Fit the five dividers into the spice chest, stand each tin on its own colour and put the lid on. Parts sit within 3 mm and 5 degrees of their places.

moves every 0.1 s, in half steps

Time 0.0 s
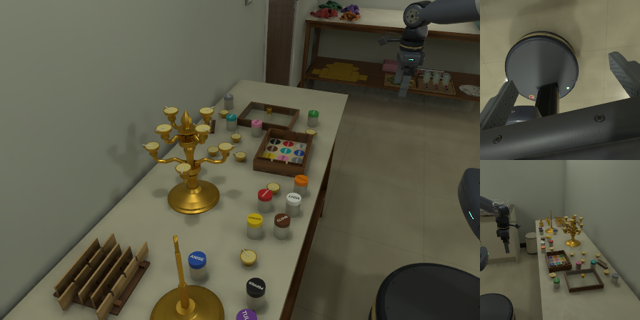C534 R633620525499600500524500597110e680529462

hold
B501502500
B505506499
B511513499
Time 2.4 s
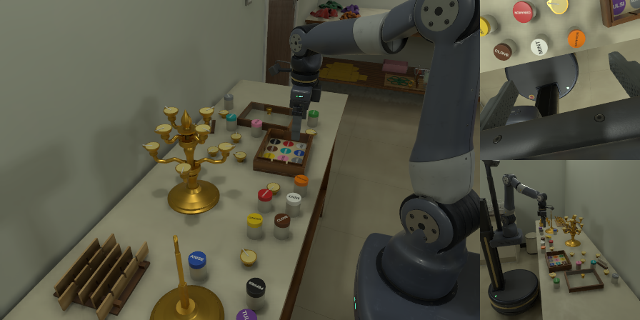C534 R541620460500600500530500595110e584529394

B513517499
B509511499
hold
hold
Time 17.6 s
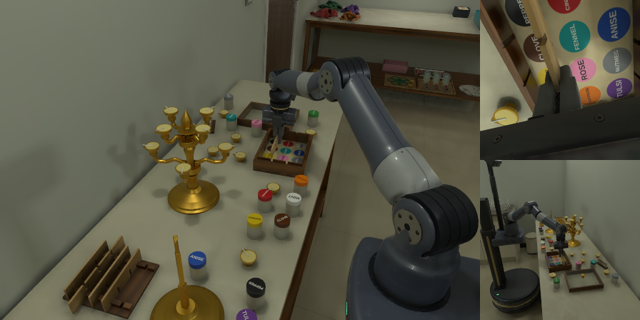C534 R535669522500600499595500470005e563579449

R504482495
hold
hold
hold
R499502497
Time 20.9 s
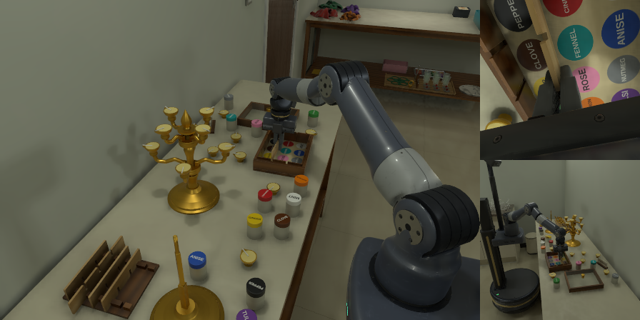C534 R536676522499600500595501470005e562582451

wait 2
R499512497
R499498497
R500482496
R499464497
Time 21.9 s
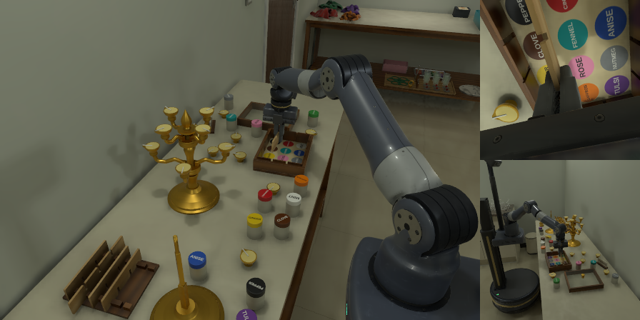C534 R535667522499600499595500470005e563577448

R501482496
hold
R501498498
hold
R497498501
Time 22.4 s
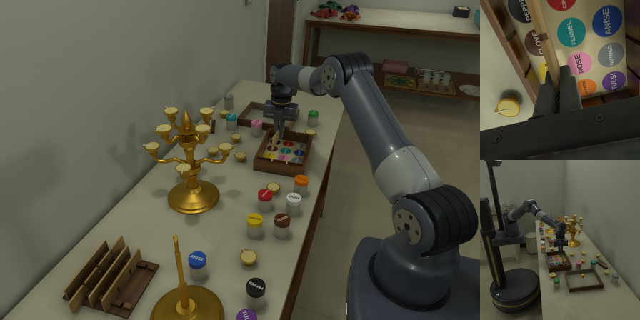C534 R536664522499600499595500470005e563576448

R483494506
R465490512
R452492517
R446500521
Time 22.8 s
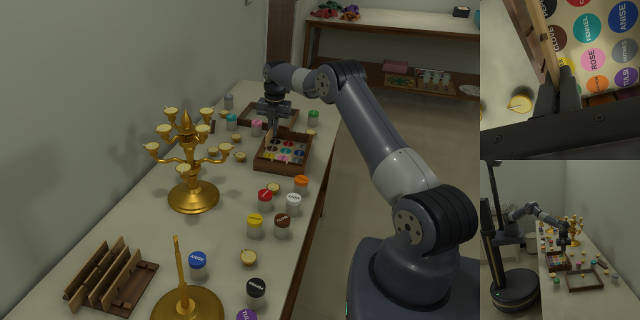C534 R529663525500600499595500470005e560583450

R459512516
R475522509
R490514503
hold
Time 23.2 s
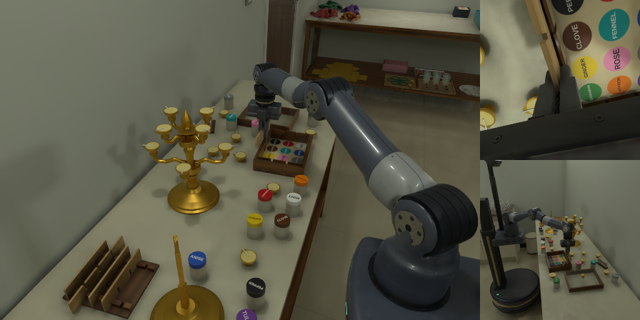C534 R522666527500600499595500470005e556593452

R501498498
hold
R501500498500500500509
R501504498
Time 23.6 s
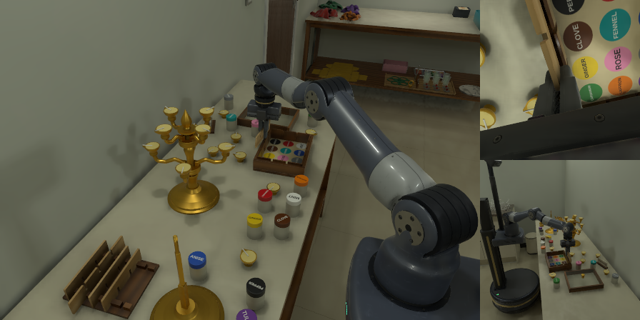C534 R522667527499600499595500470005e556593452

R501512498
R501514498
R501516496
hold
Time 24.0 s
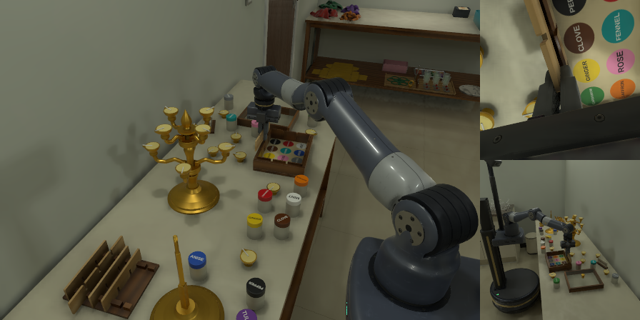C534 R522670527500600499595500470005e556594452

hold
hold
hold
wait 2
R501498498500500500490
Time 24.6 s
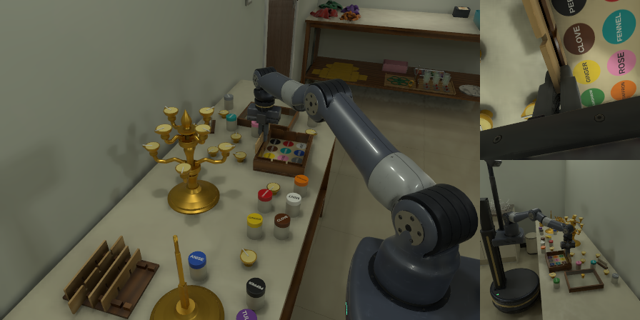C534 R522670527500600499595500470005e556595452

R503496499
R508478497
R517460494
R538466487
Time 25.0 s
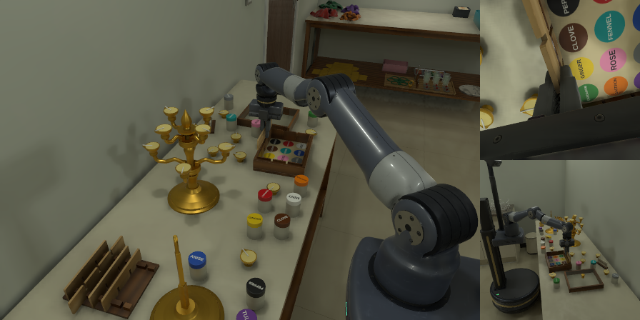C534 R525665527499600499595500470005e557591452

R558484480
R559494481
R545496484
R525498491
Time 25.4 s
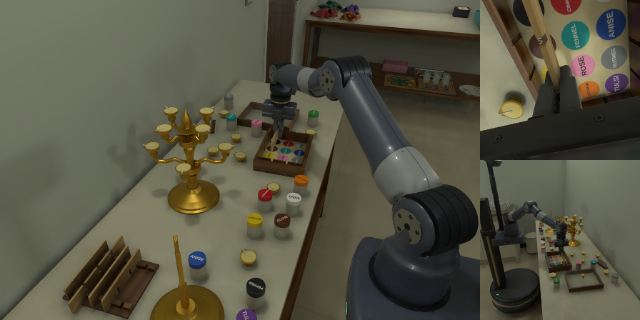C534 R535664523499600499595500470005e563579449

hold
hold
hold
R479496504
R455494510
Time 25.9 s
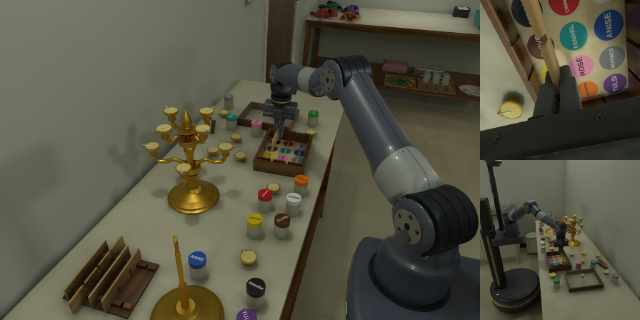C534 R534664524499600499595500470005e563579449

R441498513
R440504515
R458520509
R481530503
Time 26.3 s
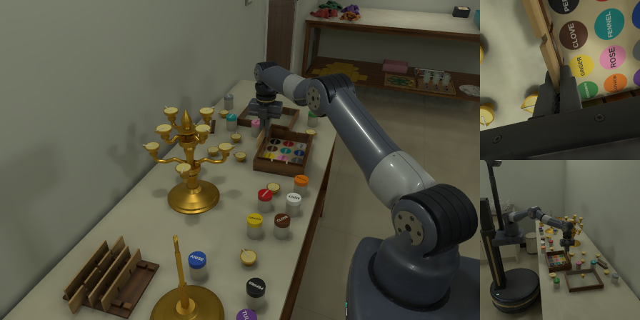C534 R523666527500600498595500470005e556592452

R496522500
hold
hold
hold
R501502498500500500509
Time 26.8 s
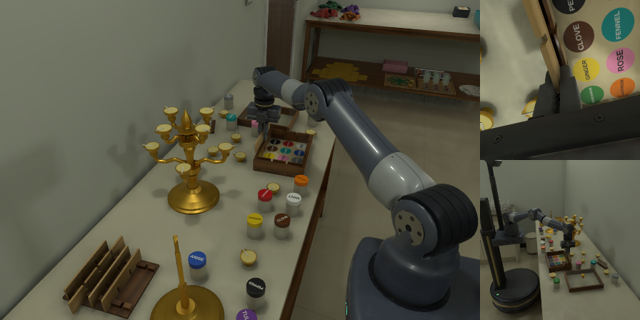C534 R522669527500600499595500470005e556594452

R501508498
hold
hold
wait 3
R501498498500500500490
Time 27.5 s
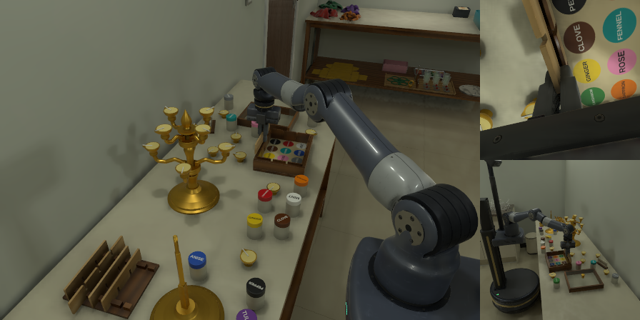C534 R522670527500600498595500470005e556595452

R503494499
R508478497
R518460492
R538466485
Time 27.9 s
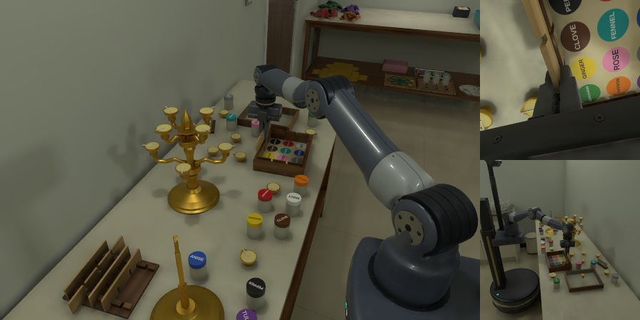C534 R523666527500600498595500470005e557590451

R557484482
R559494483
R545496484
R525498491
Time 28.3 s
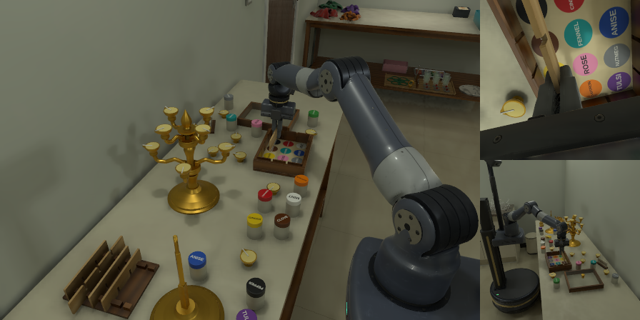C534 R535664523499600498595500470005e563578449

R509498495
hold
hold
R499510497507500499500
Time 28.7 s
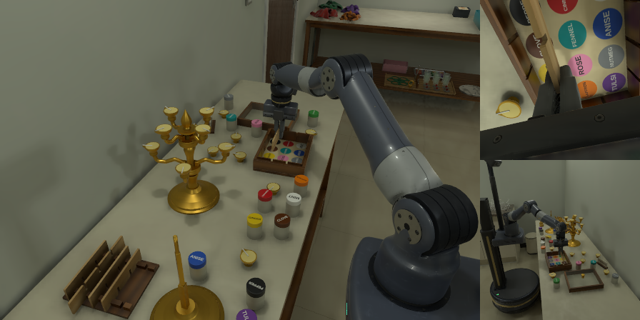C534 R536664523500600498595500470005e563578449

R497520497514500497500
R497518497
R499514497505500498500
R501512498
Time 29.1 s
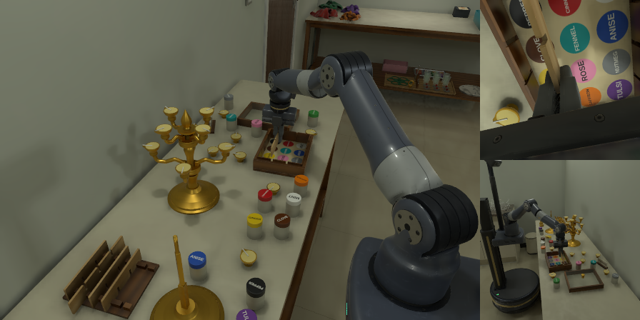C534 R535668522501600505595500470005e562576447

R501508498500500500500
R503504499
R505500498
hold
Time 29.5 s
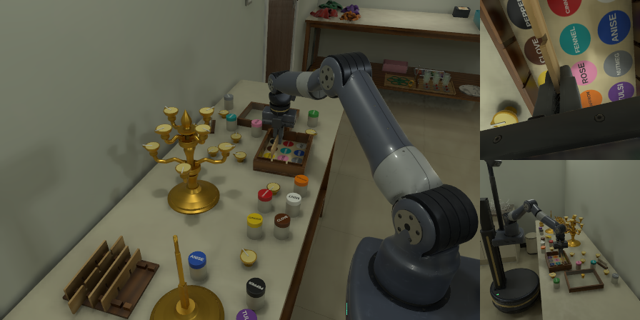C534 R535670522502600505595500470005e562576447

R503498497
R503498497
hold
R503502499
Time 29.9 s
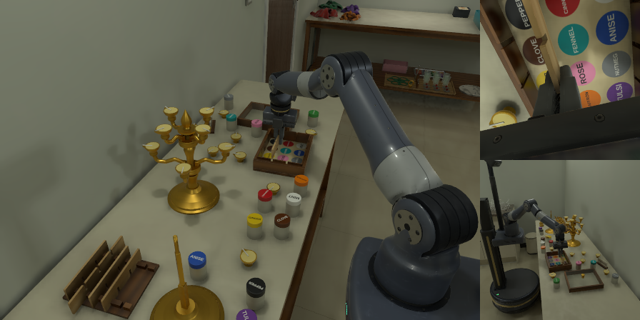C534 R536670522501600505595500470005e563576447

R504504501
hold
R503500499
hold
hold
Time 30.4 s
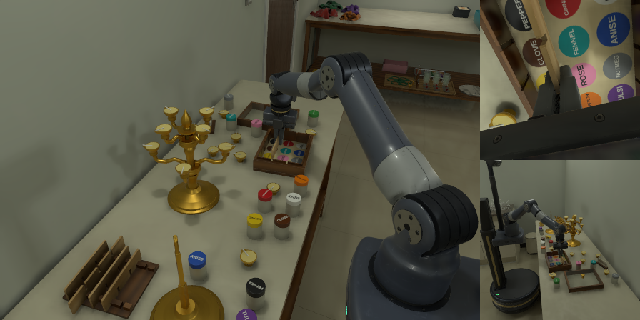C534 R536671522501600505595500470005e563576448

R501502498503500499500
R499506497507500499500
R498504495
R499500493
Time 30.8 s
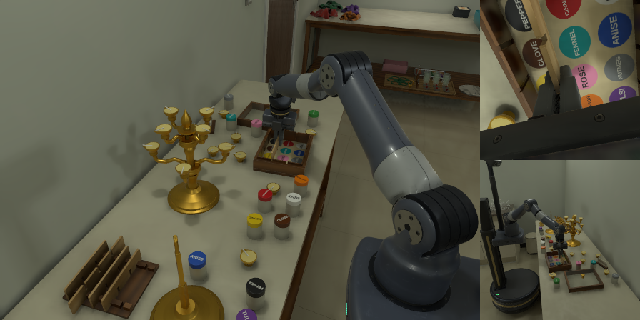C534 R536672522502600508595501470005e562575447

R499502493498500499500
R498508495496500500500
R499516497495500502500
R501520498
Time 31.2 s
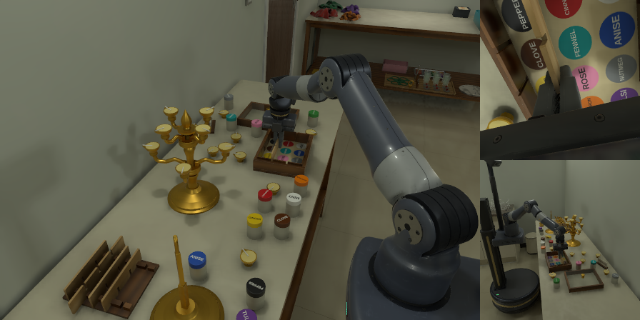C534 R536674522502600506595500470005e562577448

R501524498
R500526500
R500524500498500499500
R501516498
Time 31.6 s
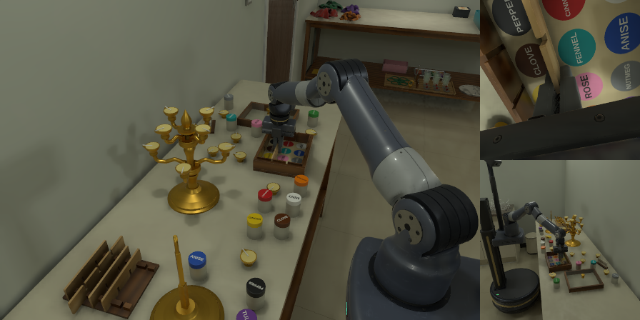C534 R536680522502600505595500470005e562581449

R499508497
hold
hold
R500498500500500500510
hold
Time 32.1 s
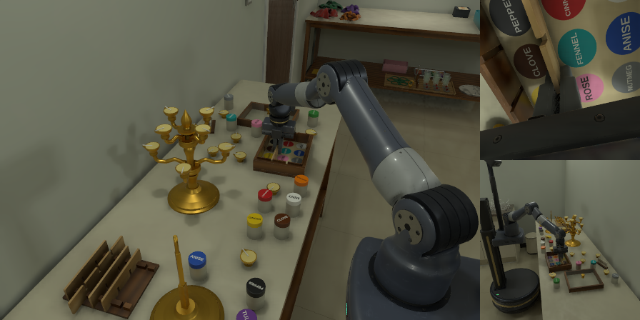C534 R536680522502600505595500470005e561582450

hold
R501498498
R501484498
R501460498
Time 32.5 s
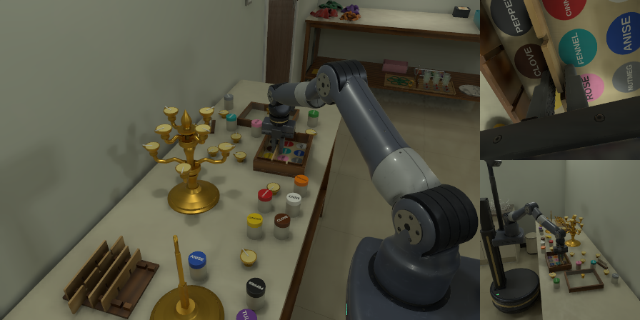C534 R536679522502600505595500470015e561581450

R501430492
R502406479
R502408451
R503436413499500502500
